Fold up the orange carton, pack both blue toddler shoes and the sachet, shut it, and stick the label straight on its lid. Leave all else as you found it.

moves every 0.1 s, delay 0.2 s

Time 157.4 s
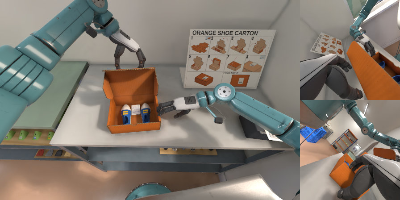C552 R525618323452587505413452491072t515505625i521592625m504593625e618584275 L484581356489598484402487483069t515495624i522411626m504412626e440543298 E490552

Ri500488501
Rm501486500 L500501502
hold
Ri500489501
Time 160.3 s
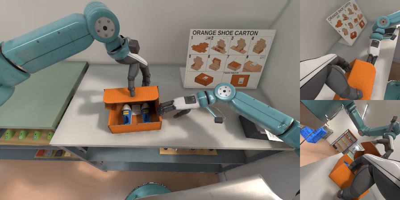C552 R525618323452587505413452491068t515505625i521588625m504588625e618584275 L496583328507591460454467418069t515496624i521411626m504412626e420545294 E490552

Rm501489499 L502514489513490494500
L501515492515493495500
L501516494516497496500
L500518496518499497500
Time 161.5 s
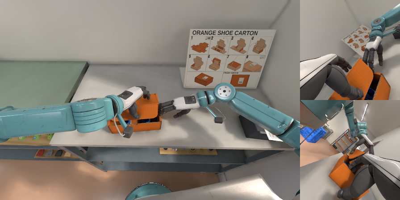C552 R525618323452587505413452491069t515505625i521589625m504589625e618584275 L497602322527593525458535416069t517495625i521411626m504412626e402566278 E490552

Ri501492500 L498515496499504504500t496497500i500504500m500502500
L498509499t497496500
L498506502499500502500t497494500i501507501
Lm500503500
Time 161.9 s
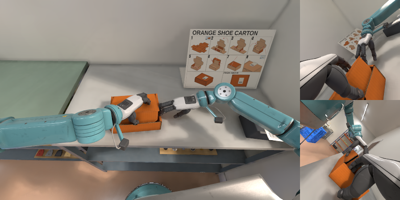C552 R525618323452587505413452491069t515505625i521589625m504589625e618584275 L497607320526592529450538422071t518496625i520409625m504411626e399570274 E490552

hold
Ri500492501 Li500506500
Rm500489500
L500501501500500500500
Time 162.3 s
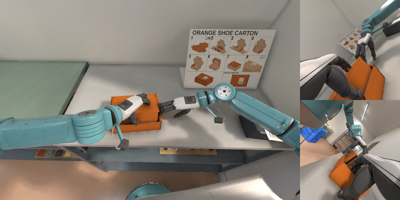C552 R525618323452587505413452491068t515505625i522589625m504589625e618584275 L497608320526592529450538422070t517495625i521409626m504411626e399570274 E490552

hold
hold
hold
R504504499499500497500i500493501m500492500 Lt499496500i500504500
R508494500499500499500t500501500i500497500m500497500 L500502502499500501500t500498500i500502500m500501500
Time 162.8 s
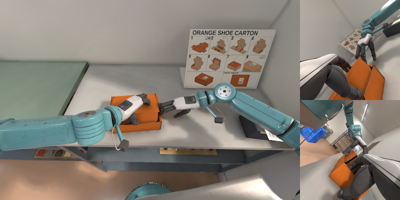C552 R525618323452587505413452491069t515505625i521589625m504589625e618584275 L497607319527592529450539422069t517495625i521410625m504412626e399571274 E490552

R517482500500501498500t500506500i500495500 L501503500495499504500t500501500i500499500m500499500
R524472501503502495500t500508500i500495500m500498499 L501505498491497506500t500502500m500499500
R519469499505504491500t500510500i500495500m500497500 L502505496489495505500t500503500i500498500m500498500
R509469498507505488500t500497500i500502500m500501500 L503505496488495504500
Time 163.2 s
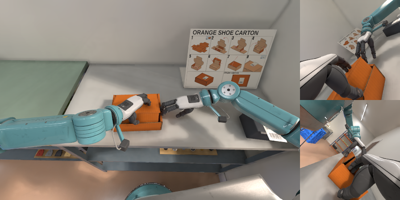C552 R529615323452588505412452492064t515507625i521585626m504586626e620582273 L497608319525593527450536421068t517494625i521410625m504412626e400570275 E490552

R504469497507506486500 L501504497489500506500
R503470497507506486500 L500503498491506509500
R503473496507505487500 L499504499492509511500
R503476497506505490500i500501500 L499504499491509511500
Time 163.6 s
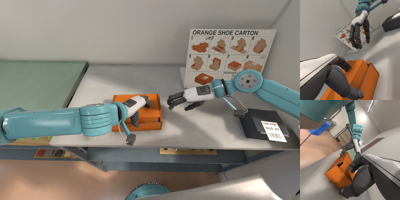C552 R535602323467593516406468495061t515510625i521585626m504585625e628569274 L497609317517598513452519415073t517497625i521408625m504408625e404567280 E490552

R502486498503503494500 L500505498491509511500m500503500e511479514
R501495499501501498500 L500506499492509511500
R500500500 L501506500492506510500
L502506500492502508500
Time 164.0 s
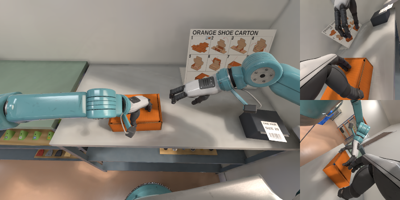C552 R537592322483595525402483499064t515507625i521586626m504586625e629563277 L497611316502600500440501420074t517497625i521408625m504408625e408558285 E490552

Lm501502501
L499504498
L497496499502502498500
L493488500505505496500m501501501
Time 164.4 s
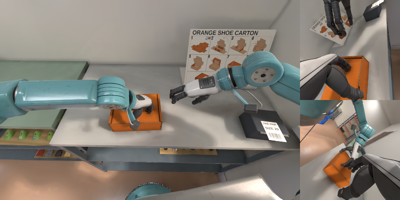C552 R537592322483595526402483499064t515507625i521586626m504586625e629563277 L497612316491599492436488424073t517497625i521409625m503410625e413554289 E490552

L486484506504510497500t499500500m500498500
L479488511501514499500
L476492515499516501500t499501499
L475493515499517501500
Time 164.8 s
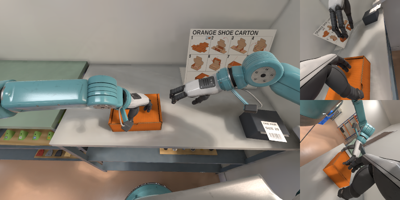C552 R537592322483595526402482499064t515507625i521586626m504586625e629563277 L494608317494600497430494429073t517497625i521408625m504411626e408553286 E490552

L475493515499518502500t499501500
L475493515499518502500
L476494515499517502500
L476494515499517502500
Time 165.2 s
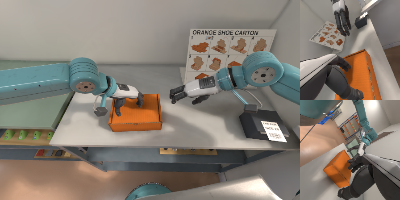C552 R537592322483595526402482499064t515507625i521586626m504586625e629563276 L483605323492600497415492448074t516498624i521408625m504409626e401548283 E490552

L475494515499518502500
L475494514498518502500
L477494513498517502500
L480495512499514502500
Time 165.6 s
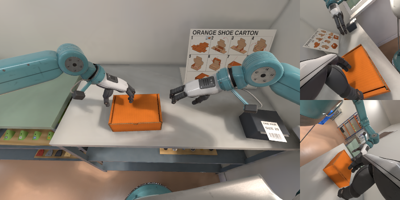C552 R537592322483595526402482499064t515507625i521586626m504586625e629563276 L474602328489599498406489467075t515498625i521408625m504409626e399546281 E490552

L488497507500509501500
hold
hold
L500501500
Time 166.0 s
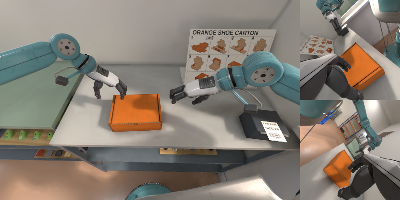C552 R537592322483595525402483499064t515507625i521586626m504586625e629563276 L465600334487599499401487490075t515498625i521408625m504409626e400547282 E490552

hold
B497503495
B489513483
B480524468
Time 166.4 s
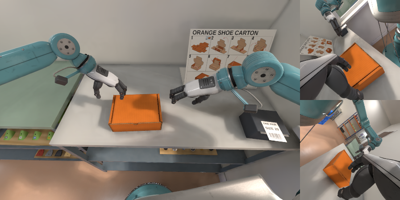C552 R537592322483595525402482499064t515507625i521586626m504586625e629563277 L464600334486599499401486490075t515498625i521408625m504409626e400547282 E490552

B475531460
B477529463
B485518476
hold
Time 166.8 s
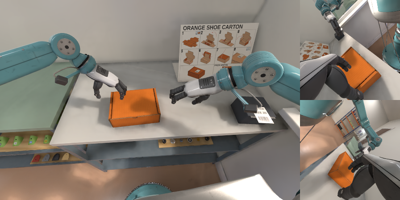C552 R537592322483595526402482499064t515507625i521586626m504586625e629563281 L465600334486599499401486490075t515498625i521408625m504409626e401547283 E490552

hold
hold
hold
hold
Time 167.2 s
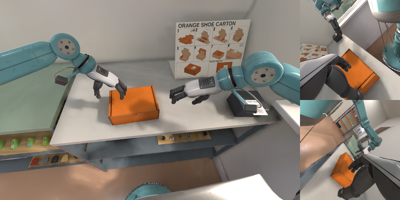C552 R536592322483595525402482499064t515507625i521586626m504586625e628563276 L464600334486599499401486490075t515498625i521408625m504409626e400547282 E490552

hold
hold
hold
hold
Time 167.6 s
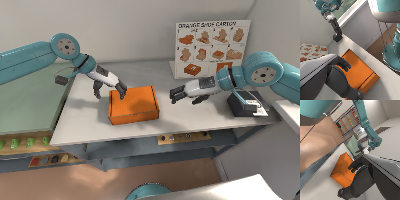C552 R537592322483595525402483499064t515507625i521586626m504586625e629563276 L464600334486599499401486490075t515498625i521408625m504409626e400547282 E490552

hold
R498501499500500502500
R495502498500500503500
R493503497500500505500e502497498
R491504497499501507500e503495497
R490505496499502509500e504495495
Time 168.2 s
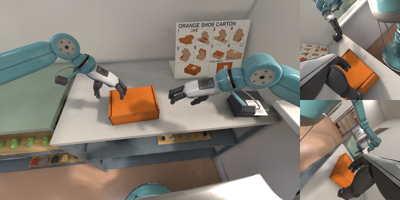C552 R535593321480595525402480499064t515507625i521586626m504586625e629563276 L464600334486599499401486490075t515498625i521408625m504409626e400547282 E490552

R488506495499502511500e505496494
R488506495499503513500e505495494
R489505495499504514500e505494493
R491504495499506515500e505493492
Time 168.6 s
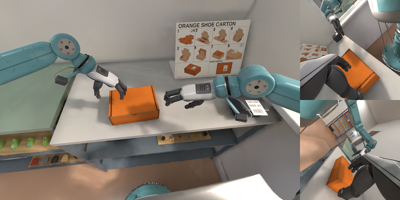C552 R530595319468591525406466502064t515507625i521586626m504586625e630561274 L464600334486599499401486490075t515498625i521408625m504409626e400547282 E490552

R494504495499508515500e506492491
R497504496499510516500e506492491
R501503498499512517500e506492490
R507502499499514517500
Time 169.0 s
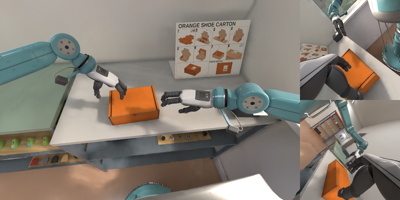C552 R526596318451583528416447511065t515507625i521586626m504586625e633559271 L464600334486599499401486490075t515498625i521408625m504409626e400547282 E490552

R513502500499516516500e506489490
R519502502499519515500e506488491
R526502504500521513500e506487490
R532503503501522512500
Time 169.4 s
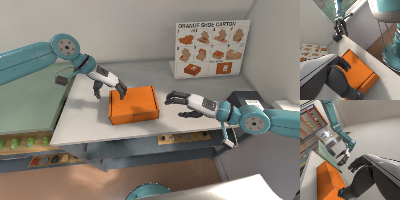C552 R529597318440570538435429529065t515507625i521586626m504586625e635555267 L464600334486599499401486490075t515498625i521408625m504409626e400547282 E490552

R537502502502523510500
R542502501502524509500
R546502499502525507500
R549501496502525505500
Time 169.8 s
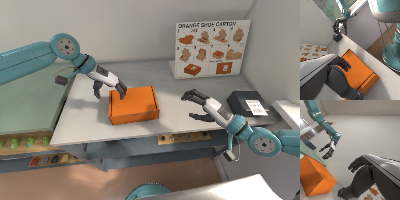C552 R544597319445560558460420545065t515507625i521586626m504586625e637550262 L464600334486599499401486490075t515498625i521408625m504409626e400547282 E490552

R549500493503525503500
R548499491503523501500
R547499490503522500500
R544497488503520499500e501493491
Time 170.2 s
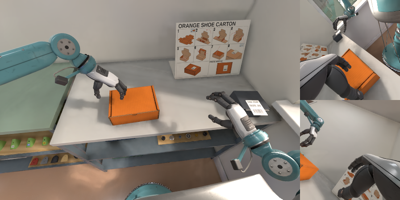C552 R565597318465555576483416552065t515507625i521586626m504586625e639545259 L464600334486599499401486490075t515498625i521408625m504409626e400547282 E490552

R539496487503518498500
R534495488503516498500
R528496489502513498500
R521496491502510498500
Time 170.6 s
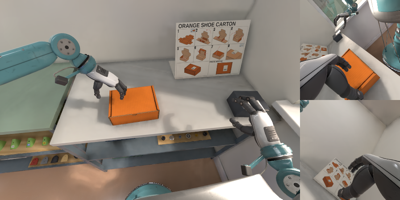C552 R582596314485552584495415552065t515507625i521586626m504586625e639540255 L464600334486599499401486490075t515498625i521408625m504409626e400547282 E490552

R515497493501507498500
R508499496501504499500
hold
R500500500
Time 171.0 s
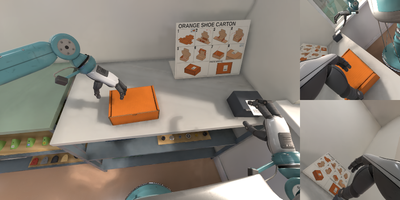C552 R592595309500550586500414550065t515507625i521586626m504586625e640538254 L464600334486599499401486490075t515498625i521408625m504409626e400547282 E490552

hold
hold
hold
R500500501
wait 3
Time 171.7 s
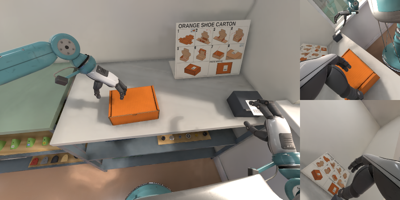C552 R593595309501550587501413550065t515507625i521586626m504586625e640539254 L464600334486599499401486490075t515498625i521408625m504409626e400547282 E490552

R514506502t500504500i500496500m500495500
R529513503
R541518503i500496500m500495500
R546521504499500500500t500503500i500495500m500495500
R548522504t500503500m500495500
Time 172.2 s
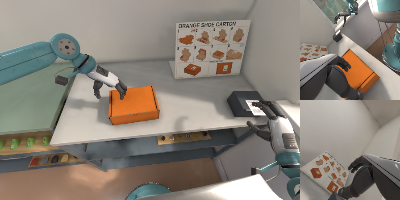C552 R598597310501550587501413550059t515509625i521584626m504583625e640537254 L465600334486599499401486490075t515498625i521408625m504409626e400547282 E490552

R545522506t500503500i500495500m500495500
R533523511t500504500i500495500m500495500
R519523518t500504500i500494500m500495500
R508519520t500504500i500494500m500495500
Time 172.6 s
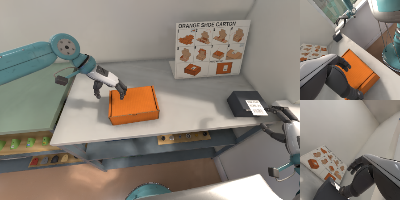C552 R618606312500550587500413550050t515513625i521579626m504577625e640537254 L464600334486599499401486490075t515498625i521408625m504409626e400547282 E490552

R502514520t500505500i500494500m500495500
R500509518t500505500i500494500m500495500
R500506516t500505500i500494500m500495500
R500503510t500506500i500494500m500495500
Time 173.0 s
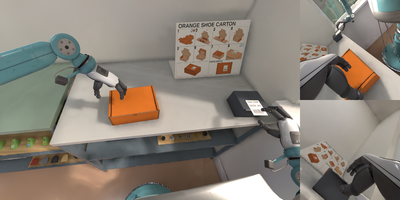C552 R623614320500550587500413550039t515517625i521571626m504571625e639544256 L464600334486599499401486490075t515498625i521408625m504409626e400547282 E490552

Rt500506500i500494500m500495500
Rt500506500i500494500m500495500
Rt500506500i500493500m500495500
Rt500506500i500493500m500494500
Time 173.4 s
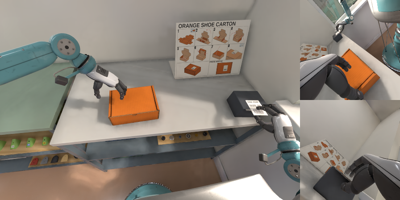C552 R623616324501550587501413550026t515524625i521564626m504565626e639546257 L464600334486599499401486490075t515498625i521408625m504409626e400547282 E490552

Rt500506500i500493500m500494500
Rt500506500i500493500m500494500
Rt500506499m500494499
Rt499506500i500498499m500494500
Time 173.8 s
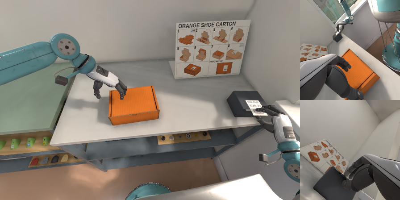C552 R623616324501550586501414550012t516531625i521556626m504558626e639546257 L464600334486599499401486490075t515498625i521408625m504409626e400547282 E490552

Rt499506500i500499499m500499500
Rt500506500i500500499
Rt500504498i500493498m500497498
Rt501507497i499490497m500495498
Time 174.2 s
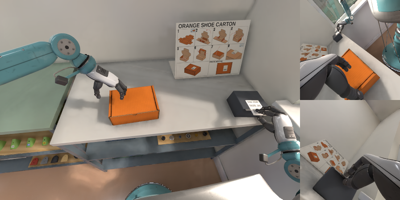C552 R623615324501550587501413550004t515535625i521553626m504554627e639546257 L465600334486599499401486490075t515498625i521408625m504409626e400547282 E490552

Rm500495498
Rt501507497i499490496
Rt501507498i499490496m500496498
Rt501508498i499489496
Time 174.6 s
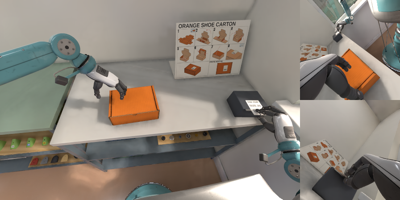C552 R623615324501550587501413550000t515538624i521552626m504553626e639546257 L465600334486599499401486490075t515498625i521408625m504409626e400547282 E490552

Ri498489496
hold
R499500498m501496498
R499494495
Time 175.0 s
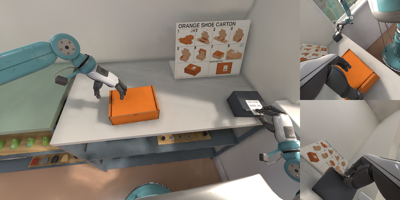C552 R623615324501550587501413550000t516539624i522552626m504553625e639546257 L465600334486599499401486490075t515498625i521408625m504409626e400547282 E490552

R499488491
R499483487t501508497
R500479487t501510497m500497499
R500477488
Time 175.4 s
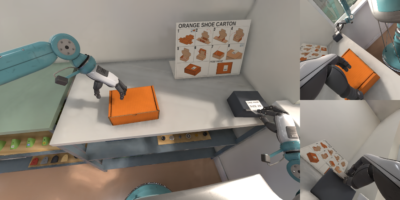C552 R623612322501550586501414550000t515538624i521549625m504551625e639543256 L464600334486599499401486490075t515498625i521408625m504409626e400547282 E490552

R494476490
R484475492e499480490
R471480499500498500500e500487491
R459489508500497500500
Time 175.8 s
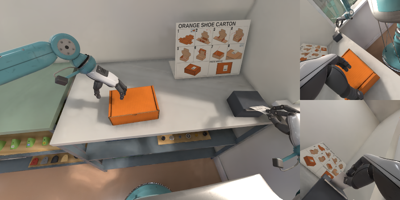C552 R622604318501551586501414551000t515538624i521548625m504551625e640533253 L464600334486599499401486490075t515498625i521408625m504409626e400547282 E490552

R451496514500497500500
R448499516500497500500
R447498516501496500500
R447499515503496501500
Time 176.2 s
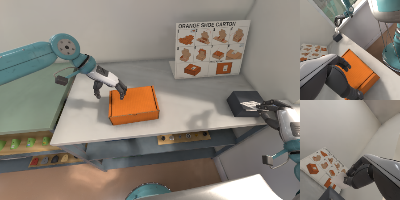C552 R609598319499551586499414551000t515538624i521548625m504551625e640533252 L464600334486599499401486490075t515498625i521408625m504409626e400547282 E490552

R448499515504495501500
R448499515505495501500
R448499515504496501500
R448499515503497500500
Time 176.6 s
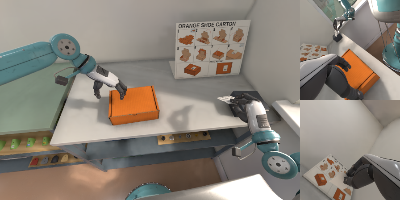C552 R584597326494548588497412548000t515538624i521548625m504551625e638547259 L464600334486599499401486490075t515498625i521408625m504409626e400547282 E490552

R448498515500498500500
R448498516498499500500
R447498516496498499500e472533530 L498501509500499500500
R448498515495498499500e468529532 L495502525500497500500
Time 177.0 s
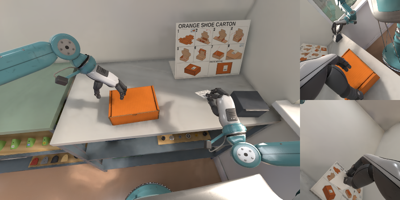C552 R562597333490544589496410544000t515538624i521548625m504551625e632564269 L464600334486599499401486490075t515498625i521408625m504409626e400547282 E490552

R448498515495497499500t502511496i499494498 L494502535500495500500
R448499514497497500500 L494502535500495500500
R447499511499497500500 L495502525
R446500507 L498501512
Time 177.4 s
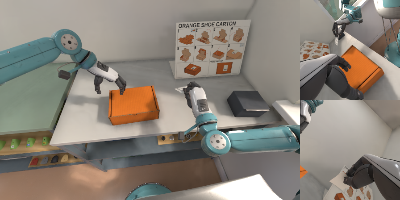C552 R539596339488550586493413549000t515538624i521548625m504551625e618577281 L463600342487599498402486487075t515498625i521408625m504409626e405547285 E490552

R445502502500498500500e450522519
R446503497e449520515 L500500500500499500500
R447503494e448518510
R447505492e447517505
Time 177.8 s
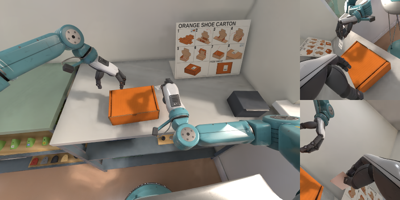C552 R516596342486551585492414550000t515538624i521549625m504551625e599588290 L462601349487599498402486484075t515498625i521408625m504409626e409548288 E490552

R451504491e451513502
R461503492e460509500 L500500500
R474502495
hold
